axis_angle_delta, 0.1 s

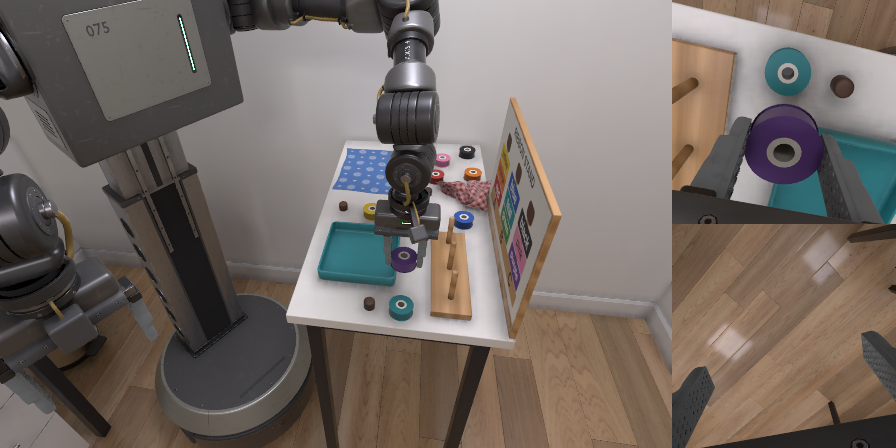R 484 -316 1048, 0 0 -100, 0 100 0, 110. L 573 172 905, 0 -1 -100, -85 -53 1, 48. Base. Camera 878 -301 1451, -55 54 -63, 73 68 -6

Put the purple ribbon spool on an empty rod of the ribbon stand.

right position: 0.0 0.0 0.0
left position: 2.8 2.1 0.3; rotation: 0.72 -0.69 -0.06 0.5; gripper: 4.5
base: 0.0 0.0 0.0
